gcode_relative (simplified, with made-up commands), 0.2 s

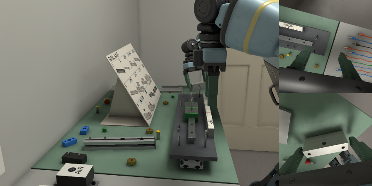R 372 -401 892, -22 26 -94, -76 -65 0, 108. L 369 380 1067, 0 0 -100, -1 100 0, 65. Base. Camera 427 1033 1268, 17 -94 -28, -98 -17 -3

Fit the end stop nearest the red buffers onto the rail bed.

T1 G91 G1 X-0.1 Y0.0 Z-0.3 A0.0 B0.0 C0.0 S68.3
